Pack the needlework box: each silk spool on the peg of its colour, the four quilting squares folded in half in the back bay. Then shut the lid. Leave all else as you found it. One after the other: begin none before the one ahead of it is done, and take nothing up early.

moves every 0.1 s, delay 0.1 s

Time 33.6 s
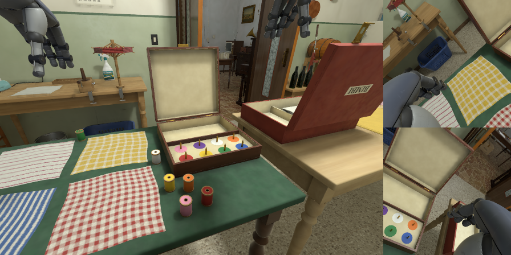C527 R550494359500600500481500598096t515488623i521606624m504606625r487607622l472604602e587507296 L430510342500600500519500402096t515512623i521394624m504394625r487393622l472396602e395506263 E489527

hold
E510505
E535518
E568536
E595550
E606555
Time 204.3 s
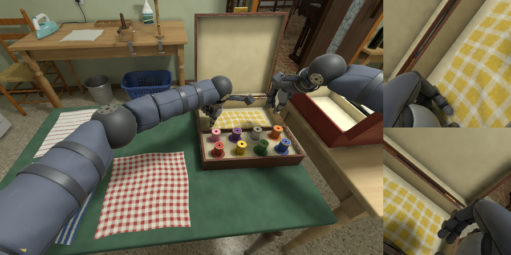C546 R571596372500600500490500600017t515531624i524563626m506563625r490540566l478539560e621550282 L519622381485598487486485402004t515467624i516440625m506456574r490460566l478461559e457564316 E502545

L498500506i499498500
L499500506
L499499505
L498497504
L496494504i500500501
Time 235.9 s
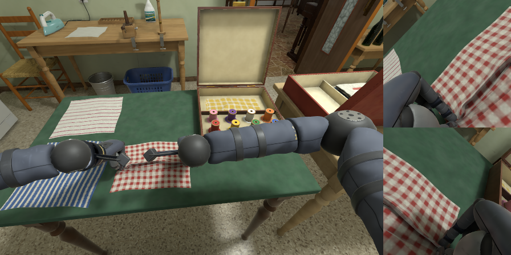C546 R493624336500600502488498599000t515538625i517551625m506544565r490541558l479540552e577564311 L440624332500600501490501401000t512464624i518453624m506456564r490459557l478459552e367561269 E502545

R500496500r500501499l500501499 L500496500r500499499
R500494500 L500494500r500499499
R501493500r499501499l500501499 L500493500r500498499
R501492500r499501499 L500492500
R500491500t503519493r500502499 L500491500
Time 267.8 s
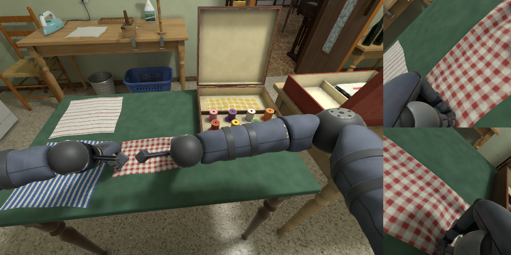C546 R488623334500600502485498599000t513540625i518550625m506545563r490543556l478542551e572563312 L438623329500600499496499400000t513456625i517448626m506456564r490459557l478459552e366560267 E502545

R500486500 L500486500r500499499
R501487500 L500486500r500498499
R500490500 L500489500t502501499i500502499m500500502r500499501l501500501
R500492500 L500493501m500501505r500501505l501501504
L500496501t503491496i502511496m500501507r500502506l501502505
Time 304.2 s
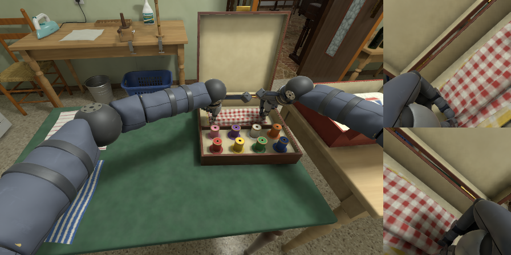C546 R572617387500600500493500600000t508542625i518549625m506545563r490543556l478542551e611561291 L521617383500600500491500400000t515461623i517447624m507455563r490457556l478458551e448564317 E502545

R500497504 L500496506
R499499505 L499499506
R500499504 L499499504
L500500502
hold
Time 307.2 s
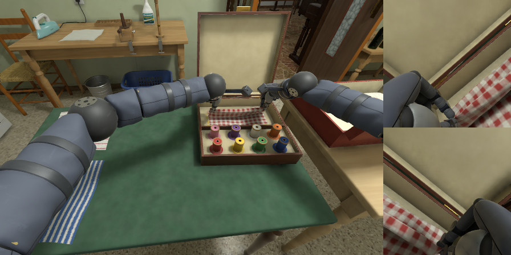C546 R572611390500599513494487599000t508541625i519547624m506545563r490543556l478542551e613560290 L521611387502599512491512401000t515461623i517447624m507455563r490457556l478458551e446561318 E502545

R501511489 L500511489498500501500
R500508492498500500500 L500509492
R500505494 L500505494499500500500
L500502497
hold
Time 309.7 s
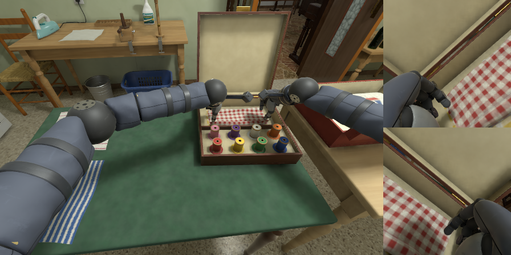C546 R572611386499600509494490599025t515520624i515574625m506544574r490540566l479539560e615560288 L521611384501600509491509401024t515480625i515425626m506456574r490460566l478461559e445562318 E502545

R496471498498500500500 L496471499
R492470495498500500500 L491469499498500500500
R486470491498500500500 L483470498498500500500
R479473487498501500500 L476472498498501500500
R473478483498502499500 L470479496498502501500
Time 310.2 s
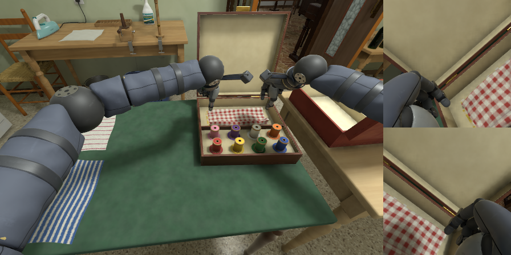C546 R566596382499600506494494600025t515519624i515574625m506544574r490540566l479539560e614553289 L514596383501600506490506401025t515481624i515425626m506456574r490460566l478461559e438553318 E502545

R468484480499504500500 L468485495499504500500
R464492478499507500500e492491508 L466492494499507500500e461496495
R461498477499510500500 L466497493499509500500e461497493
R460500476499511500500 L465500492499510501500
R460501475499510500500 L465501492499510501500
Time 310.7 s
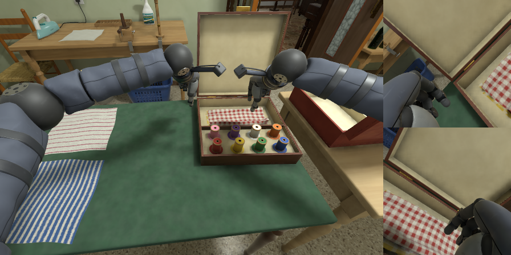C546 R547591370500600504509496600025t515519624i515574625m506544574r490540566l479539560e609549294 L496591379500600504477504403025t515481624i515425626m506456574r490460566l478461559e418552315 E502545

R460501475499510500500 L466501492499510500500
R460501476499511500500 L466501492499510500500
R460501476499511500500 L466501492499509500500
R460501475499510501500 L466501492499509500500
R461501475499510501500 L465501492499510500500e469500481
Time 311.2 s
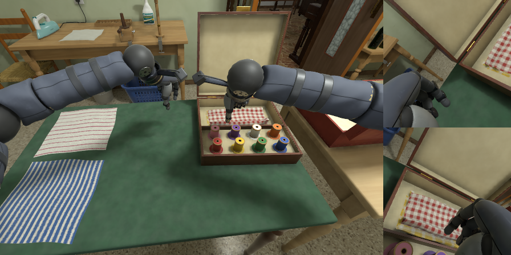C546 R525592357500600503528497596025t515519624i515574625m506544574r490540566l479539560e595548304 L477592375501600503460503408025t515481624i515425626m506456574r490460566l478461559e400554307 E502545

R461501476499511500500 L466502492499510500500
R461504477498510500500e459491516 L467504492499509500500
R463507477499510500500e460479512 L468507493499509501500
R465511478499509500500e460477509 L469512493499509501500
R467515479499509500500e459484507 L472515493499508500500
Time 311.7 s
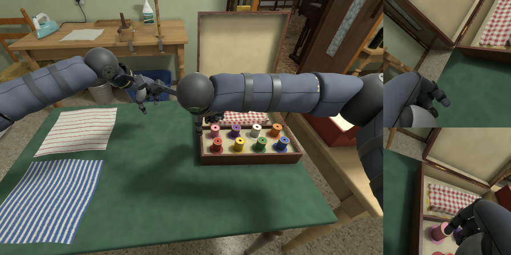C546 R504595344501600502546498589025t515519624i515574625m506544574r490540566l479539560e573542312 L459595371500600501444501417025t515481624i515425626m506456574r490460566l478461559e386555296 E502545

R470516481499509500500e461490505 L474515494499507500500
R474515483499507500500e465493503 L477515495499507500500
R481511488500505501500e474495501 L483511496500505500500
R488507492500503501500e485501501 L490507497500503500500
R495503497e493501500 L496503499
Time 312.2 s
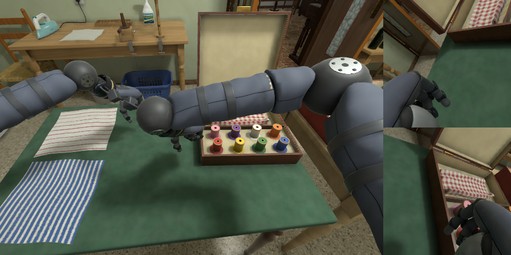C546 R492602336501600501556499583025t515519624i515574625m506544574r490540566l479539560e557539314 L448602368501600501435501424025t515481624i515425626m506456574r490460566l478461559e380558290 E502545

Re498501500
L500500500
hold
R500500499
B500500507
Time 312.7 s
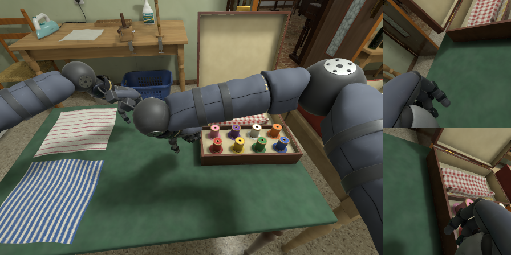C546 R491602336500600501556499583025t515519624i515574625m506544574r490540566l479539560e556539314 L448602368501600500435501424025t515481624i515425626m506456574r490460566l478461559e380558289 E502545

B500500518
B500500531
R498499499 L498500499 B500500543
B500500554
L498500499 B500500562
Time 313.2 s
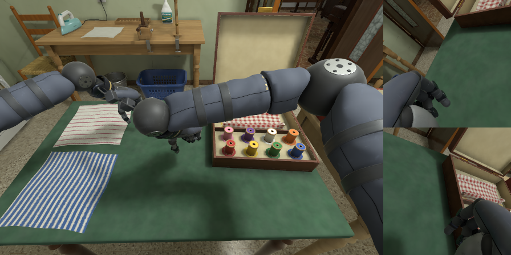C546 R491602336500600501556499583025t515519624i515574625m506544574r490540566l479539560e556539313 L447602368501600500435501424025t515481624i515425626m506456574r490460566l478461559e379558289 E502545

R499500500 B500500568
R499500500 B500500573
B500500576
B500500576
B500500574
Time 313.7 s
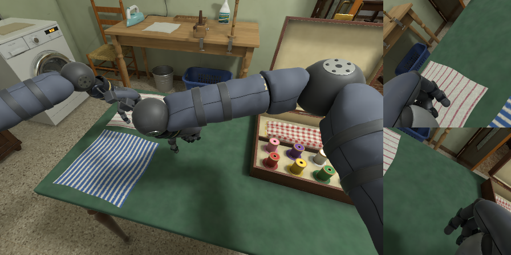C546 R491602336500600501556499583025t515519624i515574625m506544574r490540566l479539560e556539313 L447602368501600500435501424025t515481624i515425626m506456574r490460566l478461559e380558289 E502545

B500500569
B500500563
B500500554
B500500544
L501499500 B500500533
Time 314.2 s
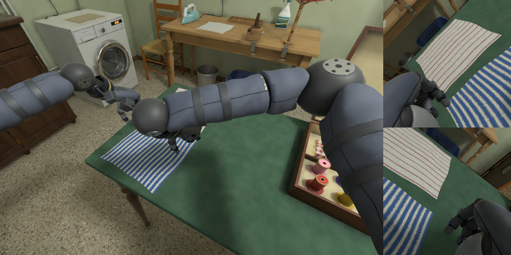C546 R491602336500600501556499583025t515519624i515574625m506544574r490540566l479539560e556539314 L447602368501600500435501424025t515481624i515425626m506456574r490460566l478461559e380558289 E502545

R502500500 B500500521
L502499501
R502500500 L503500501
hold
hold
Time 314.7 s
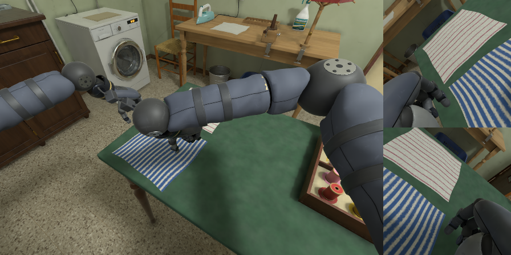C546 R491602336500600501556499583025t515519624i515574625m506544574r490540566l479539560e556539313 L448602368501600500435501424025t515481624i515425626m506456574r490460566l478461559e380558289 E502545

hold
R499505499t500501500i500499500 L500505499t500499500i500502500
R500512498500501500500 L500512498
R499521497500502500500 L499521497500501500500
R498527497 L499527496
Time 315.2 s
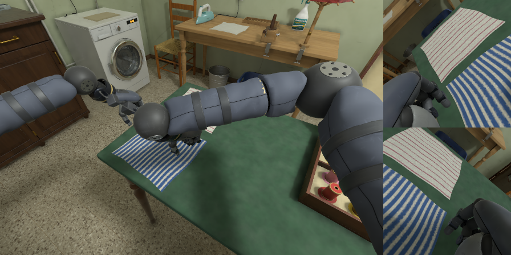C546 R491607335500600501557499582024t515520624i515574625m506544574r490540566l479539560e555542314 L448607368501600500435501424023t515480624i515427626m506456574r490460566l478461559e379560289 E502545

R498529496500502500500 L499530495500501500500
R499529496 L499529495
R499524497500502500500 L499524496
R499518498 L500518498
R500514499 L500514499
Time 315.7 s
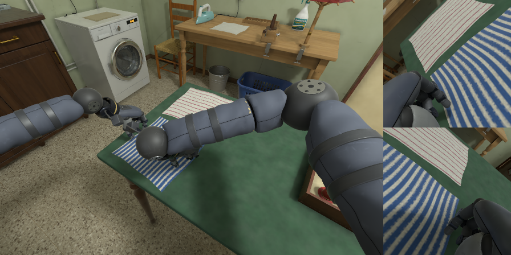C546 R490621334500600501560499580024t515520624i515574625m506544574r490540566l479539560e552550314 L447621365501600500434501425023t515480624i515427626m506456574r490460566l478461559e379566287 E502545

R500511499 L500511499
R500507500 L500507500
R500504500 L500504500
R501504500 L500504500
Li499500499
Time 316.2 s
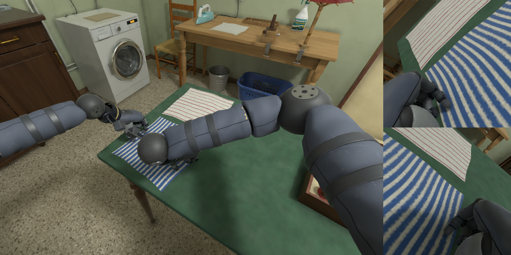C545 R490624334500600501560499580023t515521624i515574625m506544574r490540566l479539560e551552315 L447624366501600501434501425023t515480624i515427626m506456574r490460566l478461559e379567288 E502545

R501504501500500499500
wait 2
Rt500503500i500496500 Lt500496500i500503500
Rt500507500i500492500 L500504501t500493500i500507500
Rt501509499i501491499m500500499r500500499l500500499 Lt501493499i501505499m500500499r500500499l500500499
Rt501520496i502481495m500500497r500500497l501500497 Lt502483496i502514497m500500497r500500497l501500497
Rt502528492i503477492 Lt502473492i503521493m500500497
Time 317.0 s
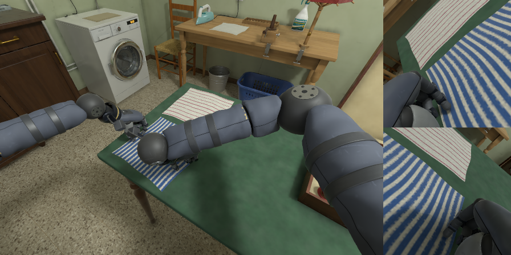C545 R490624334500600501559499580016t515523624i516565625m507544573r490540565l479539559e551552315 L447624366500600500434500425017t515477624i516433624m506457573r490460565l478461559e380567288 E502545

Rm500500497r500500497l501500497 Lt502476493i502519494m500500497r500500497l501499497
Rt499491503i498511504m500500503r500500503l500500502 Lt502485495i502512496m500500497r500500497
Rt500493503i499508504r500500503 Lt502487496i502510497m500500497r500500497l500500498
Rt499489504i498511504r500500503 Li502511496m500500497r500500497l500500498
Rt500498501i500502501 Lt501487496m500500497r500500497l500500498
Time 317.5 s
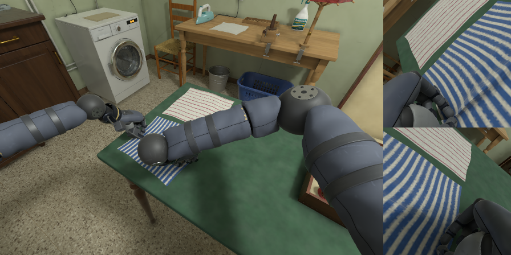C546 R490625334501600501560499580000t516537622i517557623m507544574r490540565l479539559e551552315 L447625366501600501434501425000t516460621i518446622m506456568r490460561l479460555e379567288 E502545

Rt500499501m500500497r500500497l500500498 Lt501490497i501509497m500500497l500499498
R500500501t500499501i500501501 L500501501t500494499i500505499m500500497r500499498l500499498
Rm500500497l500500497 Li500506499m500499498
R500501501m500500497r500501498l500501498 Lt501493498i501507498m500499498l500499499
Rt500500501i499500500 Lt501492498r499499499l500499499
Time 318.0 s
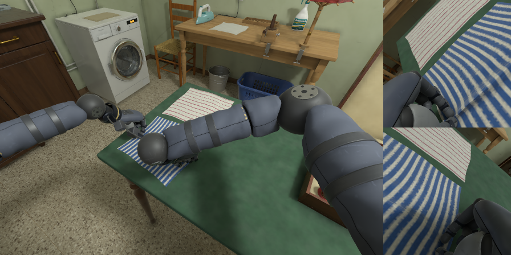C546 R490624334501600501560499580000t516536623i516558624m507544571r490540563l479539557e551551315 L447624366501600501434501425000t516460622i517446623m506456564r490459557l478459552e379567288 E502545

Li501507498
Lr500499499
R500500500t500498500i500502500 Lt501489496i501510496r500498499
R500498500500499500500t499491501i499508501m500500502r500500502l500500501 L498504500t501488496i502511496
R500496501499498501500t499485501i499514501m499500505r500499504l500500502
R501494501499497501500t500486501i499513501
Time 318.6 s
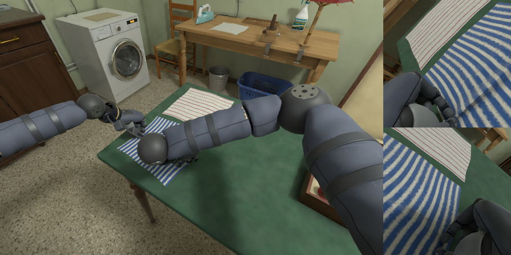C546 R490624334500600501559499581007t515532624i515563625m507544570r491541563l478540556e552551315 L447624366501600501434501425000t515460623i517446624m506455563r490457556l478458551e379567287 E502545

R502495502m500500502l500500502
R502497504m500500501r499500501l501499502 Lt501487495
R502499505
R502500505
R503500505
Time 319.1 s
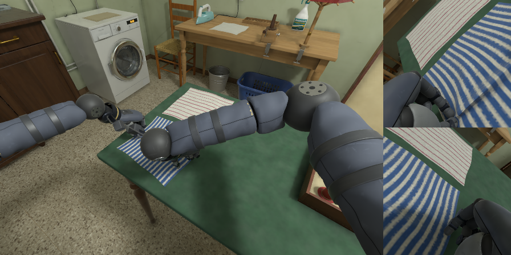C546 R491622335500600500557500582023t515520625i515573626m506544574r490540566l479539559e554549315 L447624366501600501434501425000t516460623i517446624m506455563r490457556l478458551e379567287 E502545

R503500505
R503502505
R502503504
R501505502
R500508501
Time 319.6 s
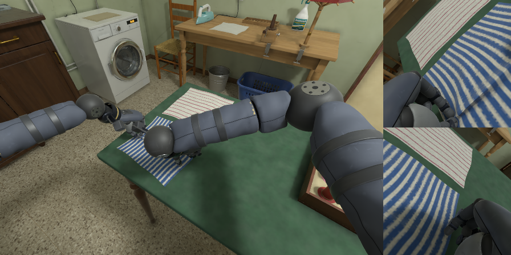C546 R493622337500600500557500582024t515520625i515574626m506544574r490540566l479539559e555550315 L447624366501600501434501425000t516460623i517446624m506455563r490457556l478458551e379567287 E502545

R500508501
R500506501
R500506500
hold
Rt501500500
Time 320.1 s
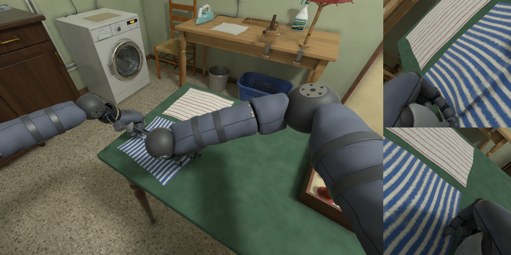C545 R492624338499600500557500582024t514520625i515573626m506544574r490540566l479539559e554551315 L447624366501600501434501425000t516460623i517446624m506455563r490457556l478458551e379567288 E502545

Ri500499500
Rt501503500i500497500
Rt501506500i500494500
hold
Rt501507500i501493500
Rt501502499i501492499
Ri501492499
Rt501511498i501490498m500500499
Rt502521496i502483495m500500497r500500497l500500498
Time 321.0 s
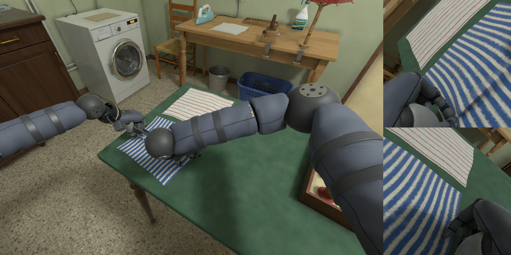C545 R493624338500600501557500582020t514521624i515568626m506544574r490540566l479539559e554551315 L447624366501600501434501425000t516460623i517446624m506455563r490457556l478458551e379567288 E502545

R500505499499499500500t503528492i504475491
Rt503524492m500500497r500500497l501500497
Rt502515495i502489496m500500497r500500497
Rt501514495i501490496m500500497l501501498
Rt501513496i501491497m500500497r500500497l500500498
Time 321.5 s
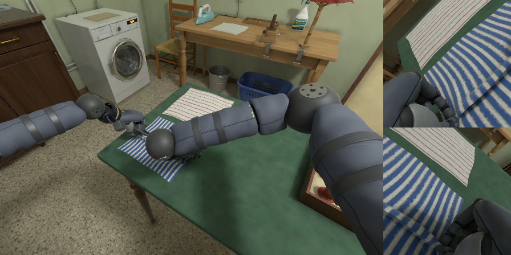C545 R492625338499600500556500583000t516537622i518552622m506544569r490539562l479539556e555551315 L447624366501600501434501425000t516460623i517446624m506455563r490457556l478458551e379567288 E502545

Rt500509498i500494499m500500497l500500498
Rt500505499i500498500m500500497r500501497l500500498
Rt500503500i500500501m500500497l500501498
Rt500501500i500501501m500501498r500501498
Rr500502499l500501499
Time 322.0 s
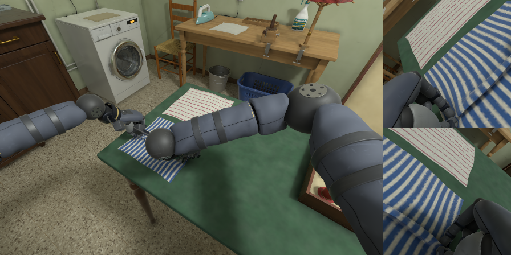C545 R492624338499600500556500583000t516538623i517553623m506544565r490540558l478540553e555551315 L447624366501600501434501425000t516460623i517446624m506455563r490457556l478458551e379567288 E502545

Rt500499501i499501501m500500501r500502500l500501500
Rt500502500i500499500m500499503r500501502l501500502
Rt501507498i501494498m500500502r500500501l501500501
Rt501511497i502491497m500500499r500500499
Rm500501498r500501498l500500498
Ri501491496m500501498l500501498
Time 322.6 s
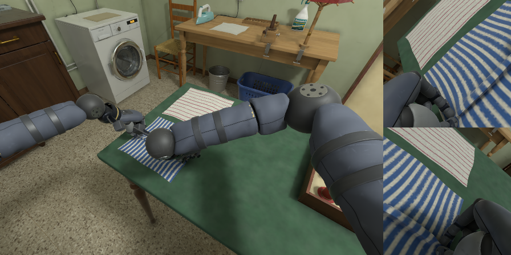C545 R492624338499600500556500583000t516538623i518553624m506544565r490542558l479541553e555551315 L447624366501600501434501425000t516460623i517446624m506455563r490457556l478458551e379567288 E502545

Rt501511496i501490496m500501498r499501498
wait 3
R501502500 L500501501
R501498500 L500498501
R500493500 L500493501
R500487500 L500488500
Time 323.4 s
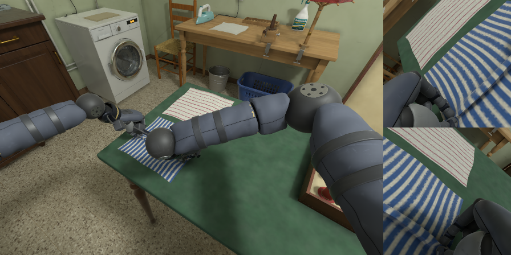C546 R493624337500600500556500583000t515538623i517552624m506545563r489543556l478542551e555550314 L447624365501600500434501425000t516460623i517446624m506455563r490457556l478458551e379566287 E502545

R500485500 L500485499i502512495
R500485500 L500486499
R500488500 L500489500
R500493500 L500492501
R500496500
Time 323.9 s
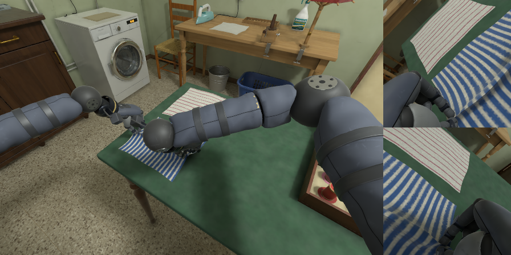C546 R493617337500600500556500583000t515538623i517552624m506545563r489543556l478542551e556546314 L447617365501600500434501425000t516460623i517446624m506455563r490457556l478458551e379564287 E502545

hold
hold
hold
hold
hold
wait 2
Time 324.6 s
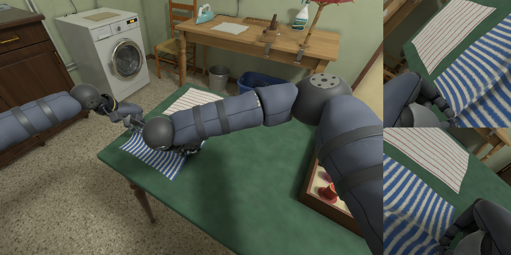C546 R493616337500600500556500583000t515538623i517552624m506545563r489543556l478542551e556546314 L447616366501600500434501425000t516461623i517447623m506455563r490457556l478458551e379564287 E502545

hold
hold
hold
hold
hold
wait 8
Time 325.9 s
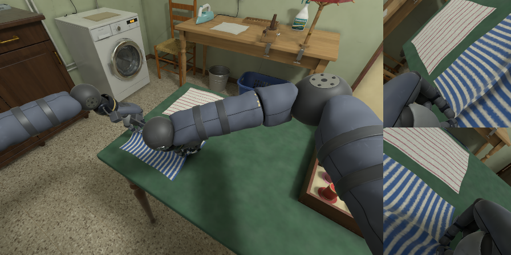C546 R493616337500600500556500583000t515538623i517552624m506545563r489543556l478542551e556546314 L447616366501600500434501425000t515461623i517448623m506455563r490457556l478458551e379564287 E502545

hold
Lt502489496
hold
Lt501500502i499497503m500501512r500503510l501503509
hold
Lt501499501i500500501
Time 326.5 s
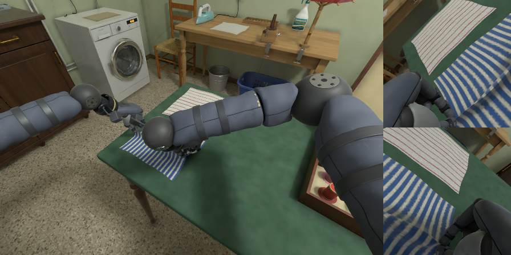C546 R493616337500600500556500583000t515538623i517552624m506545563r489543556l478542551e556546314 L447616366501600500434501425000t514459624i517447625m506457570r490459562l479461556e379564287 E502545

L500499499t501497499i500503499
R500497499 L500496499t502490497i502510497m500500498r500500499l500500499
R500495499 L500494500t502484494i503516494m500500497r500500497l501500497
R500496500 Lt501494498i501506498m500500497
Lt500497499i499504499m500500497r500500497l501500497
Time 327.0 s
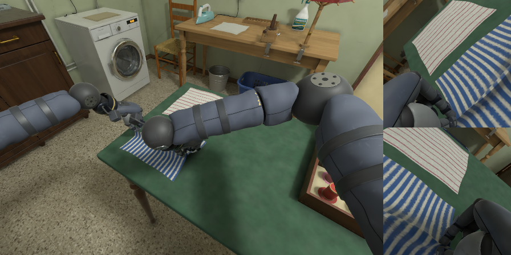C546 R493615337500600500556500583000t515538623i517552624m506545563r489543556l478542551e556545314 L447615366501600501434501425000t515457624i518448625m506456572r490460564l479461558e379564287 E502545

Li499503499m500500497r500500497
Lm500500497r500499498l500499498
Lt501497499
Lt501502500i500498500m500500501r500500501l500500501
Lt501511500i499489500m500500504r500500503l500501502
L501500500t500515500i498483501m500500506r500500504l500502503
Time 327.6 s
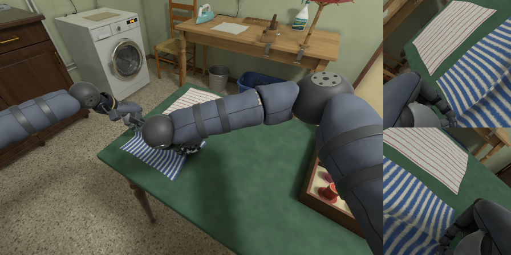C546 R493615337500600500556500583000t515538623i517552624m506545563r489543556l478542551e556545314 L447615366501600500434501425000t514460624i517446626m506456569r490460561l479461555e379564287 E502545

Lt500513500i499487500m500501503l500501502
L501501500500499500500i499494500m500500502r500500502l500500502
Lr500500502
L501501500
Ll500499501
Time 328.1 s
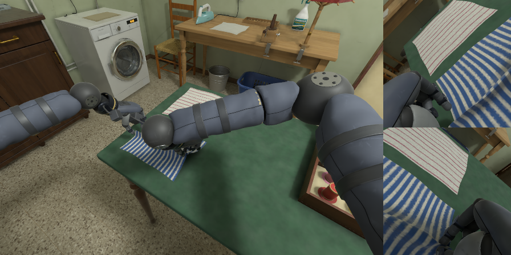C546 R493615337500600500556500583000t515538623i517552624m506545563r489543556l478542551e556545314 L447615366501600500435501424015t515475624i515432626m506457574r490460566l479462559e379564287 E502545

L500503500
L500507500
L501510500
L501511500
L500511500t500499500
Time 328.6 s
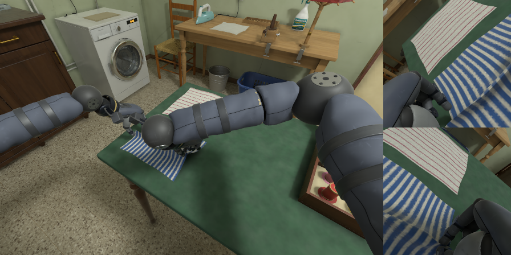C546 R493615337500600500556500583000t515538623i517552624m506545563r489543556l478542551e556545314 L448619366501600500435501424016t515475624i515432626m506457574r490460566l478461560e379566288 E502545

L500511500
L500509500
L500506500
L500503500
hold
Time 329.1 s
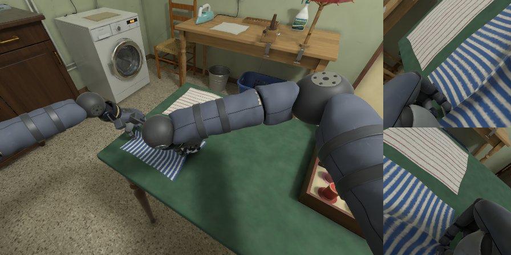C546 R493615337500600500556500583000t515538623i517552624m506545563r489543556l478542551e556545314 L448623366501600500435501424015t515474624i515432626m506457574r490460566l478461560e380567287 E502545

hold
Li500502499
Lt500496500i500507500
Li500505500
Lt500496500i500505500
Lt500496500i501506500
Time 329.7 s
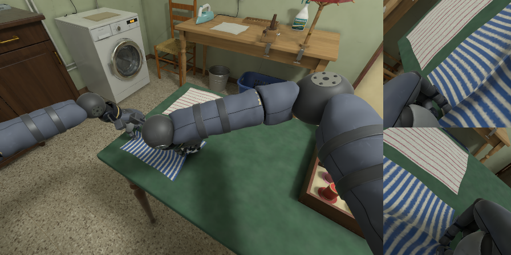C546 R493615337500600500556500583000t515538623i517552624m506545563r489543556l478542551e556545314 L448624366501600500435501424008t515470624i515437626m506457574r490460566l478461560e380567287 E502545

Lt500496500i501506500
Lt500496500i501506500
Lt500496500i501506500
Lt500496500i501506499
Lt500496500i501507498
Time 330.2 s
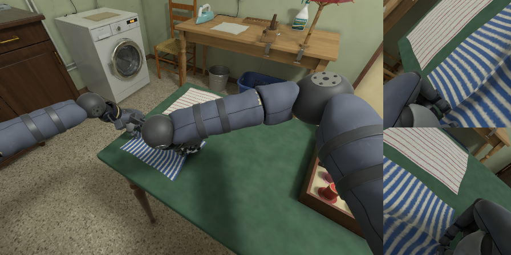C546 R493615337500600500556500583000t515538623i517552624m506545563r489543556l478542551e556545314 L448623366501600500435501424000t515464624i517447626m506457574r490460566l478461560e380567287 E502545

Lt500496500i501506498
Lt500495500i500504499
Lt500494500
Lt500493500
Lt500493499i500502499
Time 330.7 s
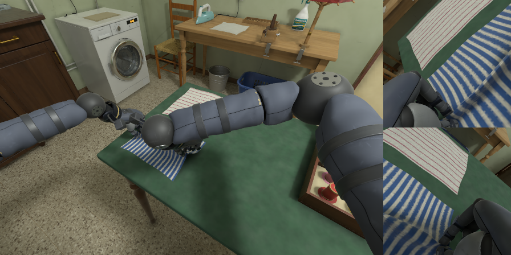C546 R493615337500600500556500583000t515538623i517552624m506545563r489543556l478542551e556545314 L448623366501600500435501424000t515462626i516447626m506457574r490460566l478461560e380567287 E502545

Lt501491497i501508498m500500499r500500499l501500499
Lt501487495i502513495m500500497r500500497l501500497
Lt502485494i503516494
Lm500500497r500500497l501500497
Lm500500497r500500497
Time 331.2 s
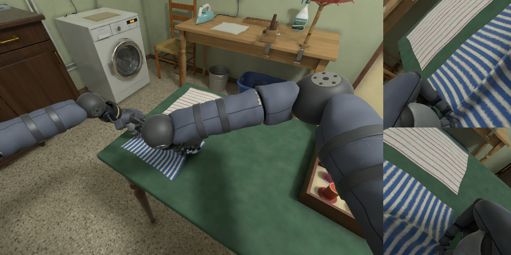C546 R493615337500600500556500583000t515538623i517552624m506545563r489543556l478542551e556545314 L448623366501600500435501424000t515461625i517447626m506456571r490460563l479461557e380567287 E502545

Lm500500497r500500497l500500498
Lm500500497r500500497l500500498
Lm500500497r500500497l500500498
Lm500500497l500499498
R500499500 L500498500m500500497r500499498l500499498
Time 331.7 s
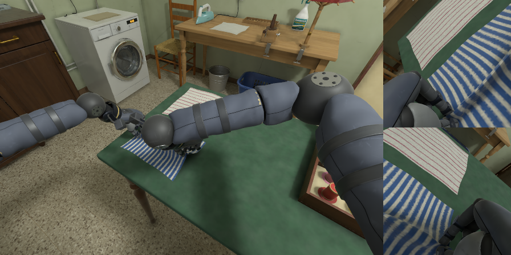C546 R493615337500600500556500583000t515538623i517552624m506545563r489543556l478542551e556545314 L448623366501600500435501424000t515461625i517448626m506456566r491460559l479460553e380567287 E502545

R500498500 L500494500
R500496500 L500488499m500499498r499499498l500499499
R500494500 L501482499l500499499
R500491500 L501477499m500499499r499499499
R500488500 L501475499r500498499
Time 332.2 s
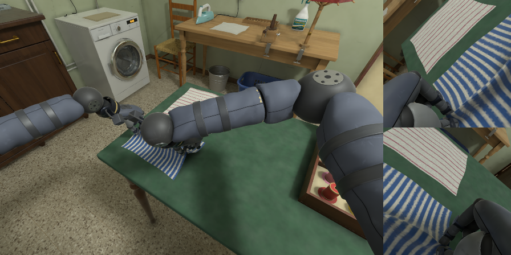C546 R492612337500600500556500583000t515538623i517552624m506545563r489543556l478542551e556543314 L448616365501600500435501424000t515461625i517448626m506455563r490459556l478459551e379565287 E502545

R500482500 L501472500
R500476500 L501469500
R500472500 L501467500e500485503
R500469500 L501466499
R501467501e501475495 L501465500501500500500
